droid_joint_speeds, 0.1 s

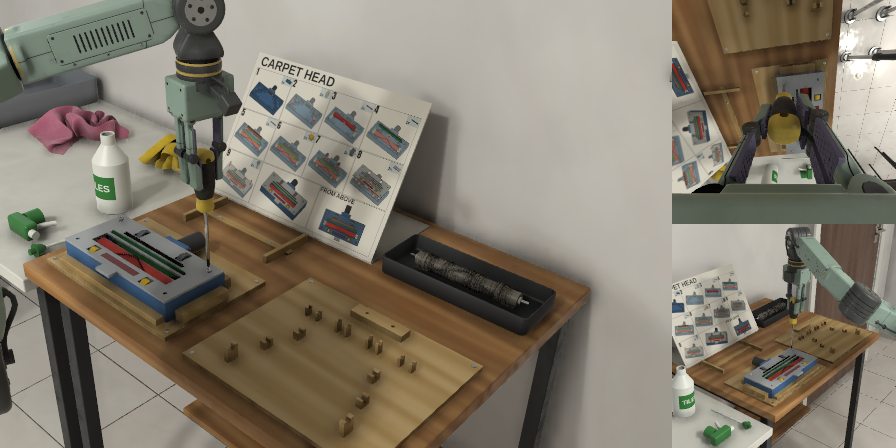R joints -69 117 73 92 62 104 67, 684 138 219, 0 0 -100, -99 12 0, 31. Torso joints 601. Base. Camera 20 -667 706, 68 55 -48, 65 -76 4

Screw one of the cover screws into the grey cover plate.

[0.00, -0.01, 0.01, 0.04, 0.01, -0.02, -0.03, 0.82, 0.000, 0.000, 0.000, 0.00]
